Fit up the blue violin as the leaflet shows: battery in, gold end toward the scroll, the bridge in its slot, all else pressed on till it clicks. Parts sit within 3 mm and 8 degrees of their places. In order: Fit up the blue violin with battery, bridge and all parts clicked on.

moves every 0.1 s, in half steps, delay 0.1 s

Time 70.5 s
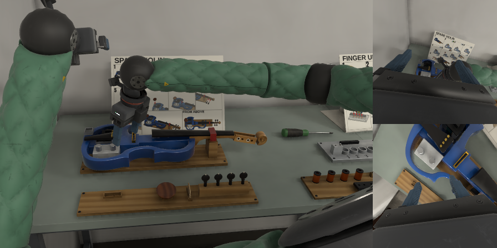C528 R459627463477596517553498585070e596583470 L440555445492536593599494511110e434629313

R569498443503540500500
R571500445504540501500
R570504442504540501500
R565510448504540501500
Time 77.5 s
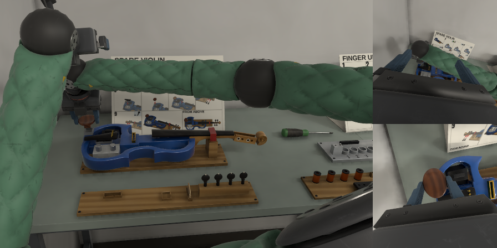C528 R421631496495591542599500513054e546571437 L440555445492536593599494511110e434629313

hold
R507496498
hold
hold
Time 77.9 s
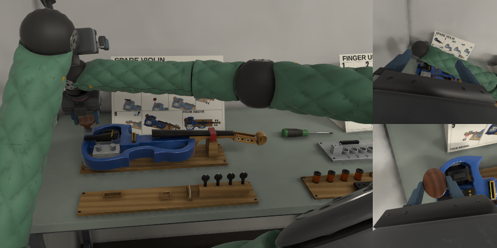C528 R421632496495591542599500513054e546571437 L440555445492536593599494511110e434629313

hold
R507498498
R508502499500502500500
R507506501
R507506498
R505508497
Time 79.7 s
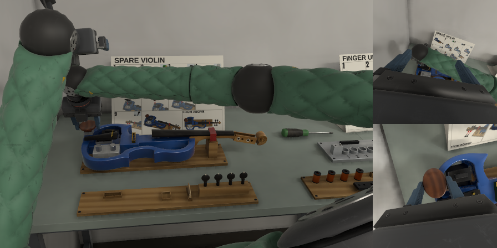C528 R421636496495591541599500512054e545573435 L440555445492536593599494511110e434629313

hold
hold
R508494496500500500514
R508494496500500500511
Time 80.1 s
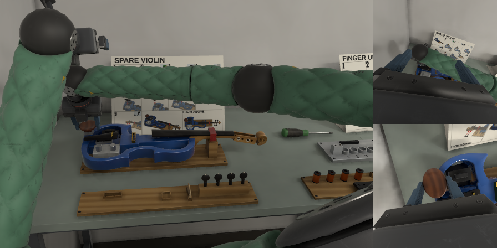C528 R421636496495591542599500512054e546573435 L440555445492536593599494511110e434629313

hold
hold
hold
hold
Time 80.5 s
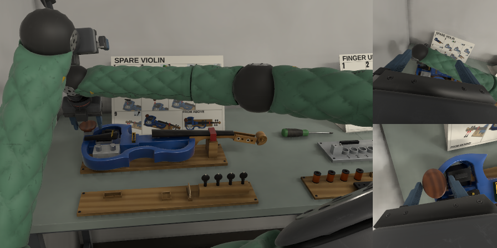C528 R421636497495591542599500512065e546573436 L440555445492536593599494511110e434629313

R505496497
R505496497
hold
hold
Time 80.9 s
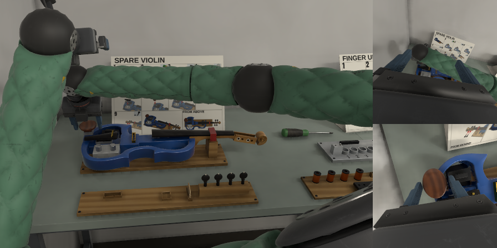C528 R421636497495591542599500512065e546573435 L440555445492536593599494511110e434629313

R508472496
R510450495
R523450485
R543466471
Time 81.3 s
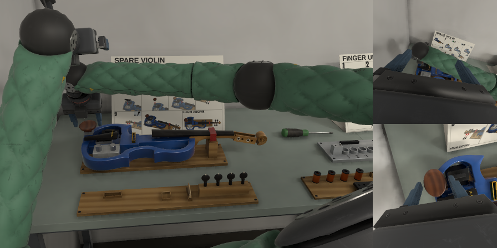C528 R421632496495591542599500512065e547571437 L440555445492536593599494511110e434629313

R561478462
R577490453
R590502440498500499460
R597510435
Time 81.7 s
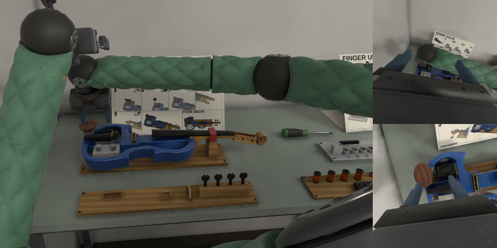C528 R432627489494590542599500512065e562572452 L440555445492536593599494511110e434629313

R598512434
R598514434
R597514435
R598514434
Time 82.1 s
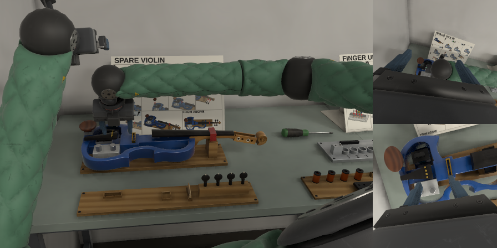C528 R451630476494590542599500513065e581578464 L440555445492536593599494511110e434629312

R601516434
R597516435
R598514437500500500500
R598514434
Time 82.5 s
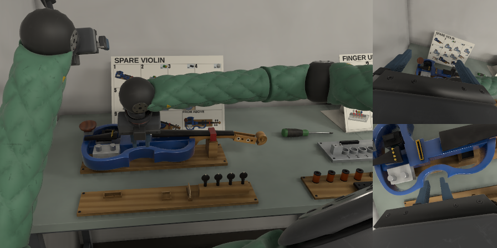C528 R471633463494591542599500513025e597582470 L440555445492536593599494511110e434629312

R597514435
R597518435
R594522438
R579526447
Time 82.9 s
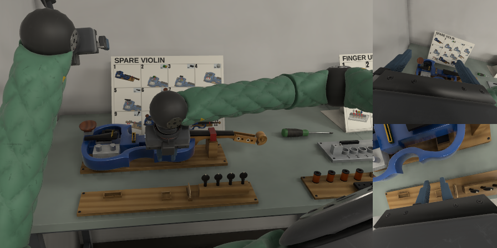C528 R490636451494590543599501513025e611587474 L440555445492536593599494511110e434629312

R559524461
R540522474
R524520484498500499500
R512514492
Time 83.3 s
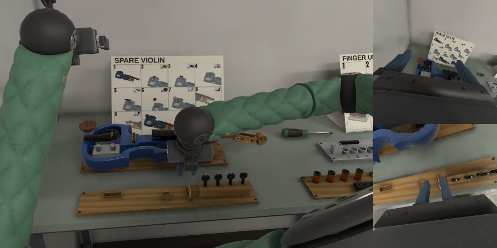C528 R503641442494590542599501513025e619592474 L440555445492536593599494511110e434629312

R505512497
R504506498
R504504498
hold
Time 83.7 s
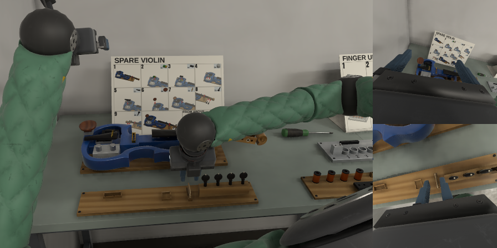C528 R504644441495591542599500513025e620594474 L440555445492536593599494511110e434629312

R503500500
hold
hold
hold
R503520500
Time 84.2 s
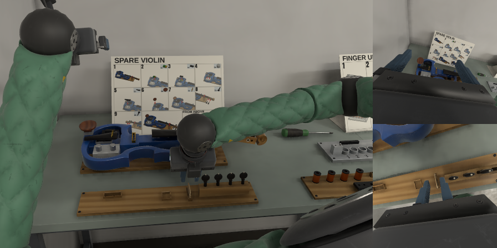C528 R504645441495591542599500513025e620594474 L440555445492536593599494511110e434629312

R502538501
R502540501
R502528501
R503520500
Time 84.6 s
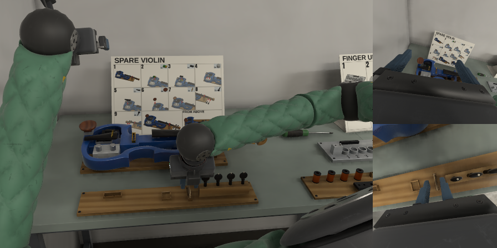C528 R504652442495591542599500513025e621597473 L440555445492536593599494511110e434629312

R504514498
R504506498
hold
hold
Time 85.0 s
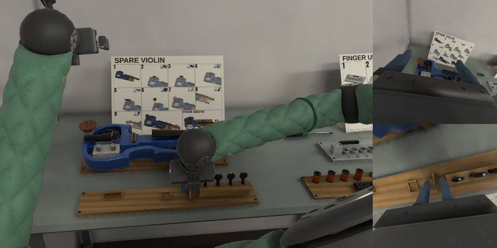C528 R504655441495591542599500513025e621599472 L440555445492536593599494511110e434629312

R501498498500500500474
hold
hold
hold
R503496500
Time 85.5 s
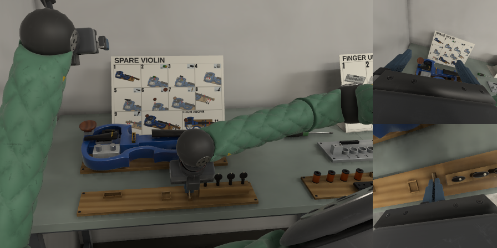C528 R504655441495591542599500513002e621599472 L440555445492536593599494511110e434629312

hold
hold
hold
R501470498
R497440500
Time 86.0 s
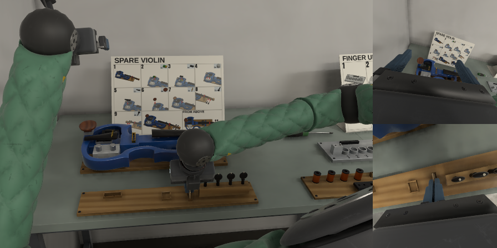C528 R504655441495591542599500513002e621599472 L440555445492536593599494511110e434629312

R479414506
R457410511
R431422523e436454498
R415446535
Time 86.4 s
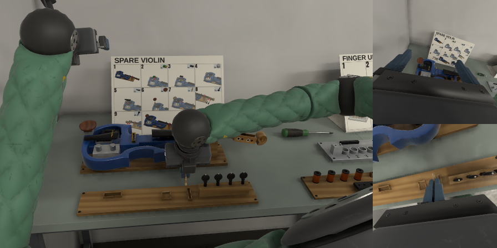C528 R500640443495591542599500513002e616592473 L440555445492536593599494511110e434629312

R412460554502500501500
R418468569
R430472582
R436474587
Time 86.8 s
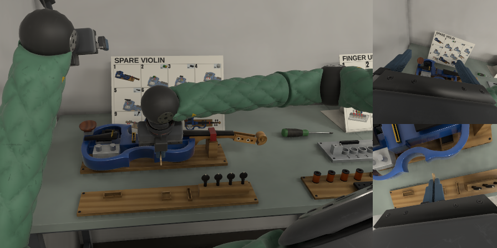C528 R482632453495591542599500512002e604585472 L440555445492536593599494511110e434629312

R442478593
R443480595
R446486591
R450492584
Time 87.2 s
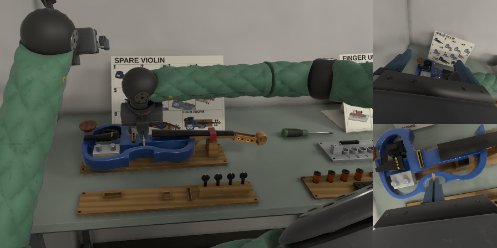C528 R469628472495591542599500513002e596580470 L440555445492536593599494511110e434629312

R464502564
R478508544
R491512523
R498514512
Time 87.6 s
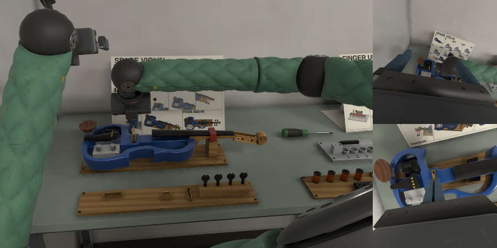C528 R460628486495591542599500513002e590578468 L440555445492536593599494511110e434629312

R502512504 L504496498
R503508500
hold
R503500497
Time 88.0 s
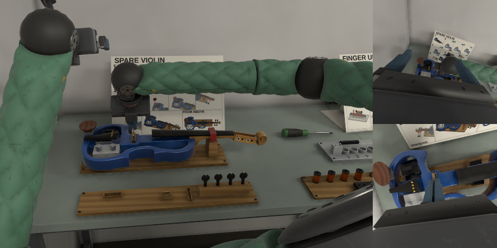C528 R459631487494591542599500513002e590579468 L440555445492536593599494511110e434629312

R501500498
hold
hold
hold
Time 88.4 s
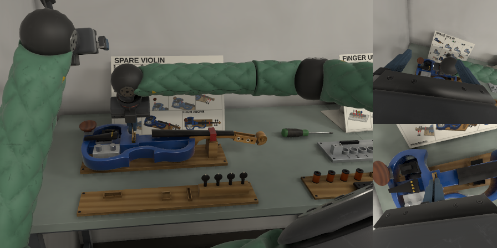C528 R459632487494591542599500513002e589579467 L440555445492536593599494511110e434629312

hold
R504500498
R506504500
R506508500
R504508498
R504508498
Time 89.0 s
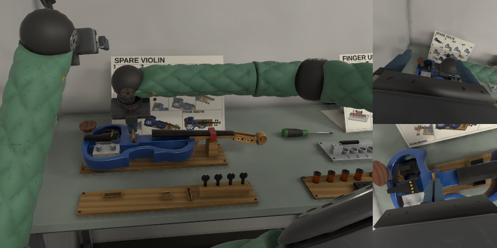C528 R459633487494591542599500513002e590580467 L440555445492536593599494511110e434629312

R503508500
R503508500
R504510498
R504506498
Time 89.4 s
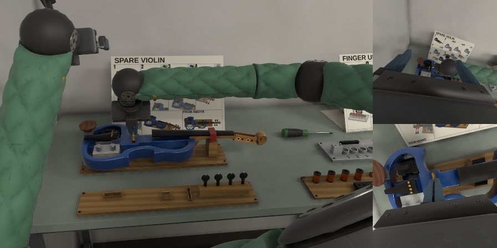C528 R459635487494591542599500513002e590581467 L440555445492536593599494511110e434629312

hold
R504500498498500499500
hold
R503496500500500500500
hold
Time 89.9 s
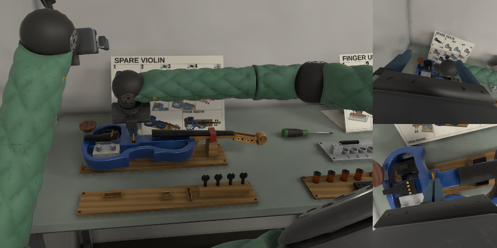C528 R459636487494590542599500513002e590581467 L440555445492536593599494511110e434629312

hold
R504496498
hold
R504496498500500500515
R504496498500500500514
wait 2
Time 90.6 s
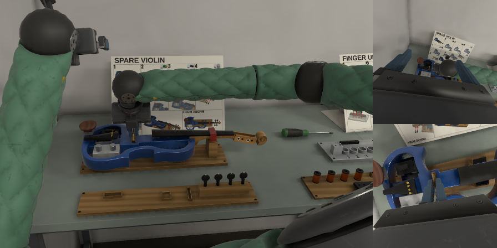C528 R459636487494590542599500513016e590581467 L440555445492536593599494511110e434629312

hold
hold
R504480498496500499500
R508462494490500499500
R518460481480500499500
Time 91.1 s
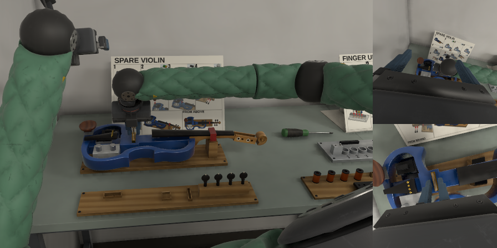C528 R460634487495591540599500513016e590581467 L440555445492536593599494511110e434629312

R531472463470500495500
R549488442464500496500
R563496425463500495500
R575506414464500496500
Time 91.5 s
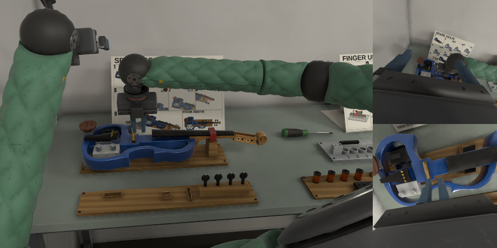C528 R467630478497598521599501512016e594581469 L440555445492536593599494511110e434629312

R575510412467500496510
R575514412465502494500
R575514412461500493500
R573514415461500493500
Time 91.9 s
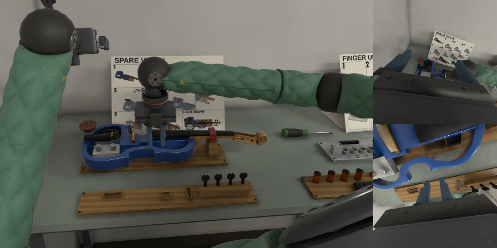C528 R482632461500600497599500512026e606590471 L440555445492536593599494511110e434629312

R569512419463500495500
R555508432470500495500
R543506450477500496500e523520498
R530502465484500497500e515498504
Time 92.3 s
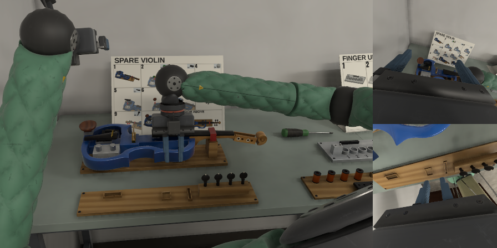C528 R494634446503596474599500512026e616601470 L440555445492536593599494511110e434629312

R522500477488500498500e509492505
R518500481491500498500e504498501
R513500485493500499500
R508498491
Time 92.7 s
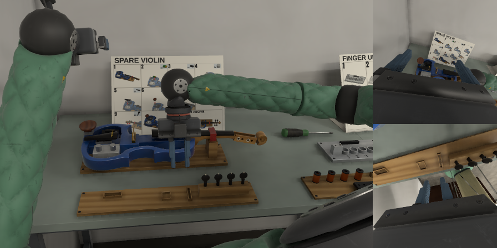C528 R498635441505594467599499512026e620600472 L440555445492536593599494511110e434629312

R505498497
hold
hold
B500499500
B497492500
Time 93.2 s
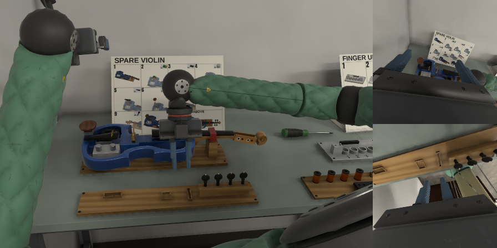C528 R499635440505594466599500512026e621601471 L440555445492536593599494511110e434629312

B493480500
B488467501
B484454501
B481445501
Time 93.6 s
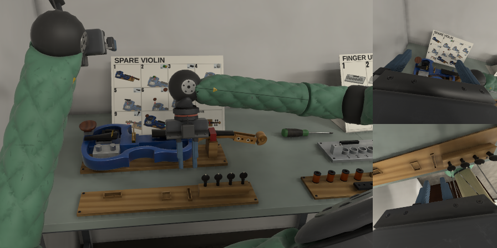C528 R505636442505594466599499512026e630601473 L446555446493536593599493511110e442629314

B481442501
B480442500
B482448499
B485458499
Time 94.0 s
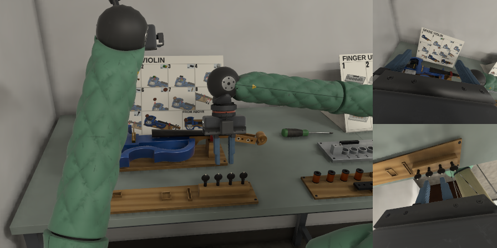C528 R531635446504594466599500512026e652601477 L472554450492536593599494511110e465629318

B490472499
B494486499
hold
hold
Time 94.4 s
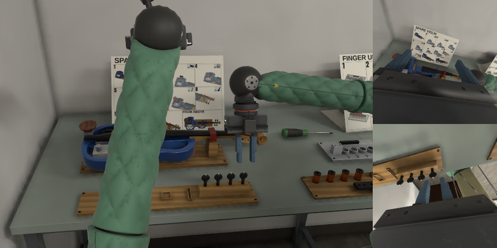C528 R544635449504594465599500512026e665601479 L485554453492536593599494511110e478629319

hold
hold
hold
hold
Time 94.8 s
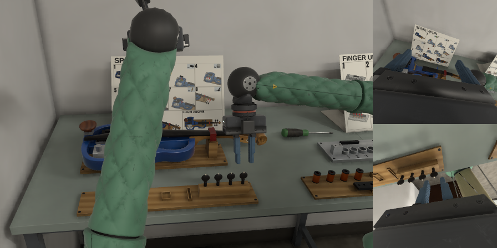C528 R542635448505594466599499512026e665601479 L483555453492536593599494511110e478629320

hold
hold
R496508499 L501498498
R492516501
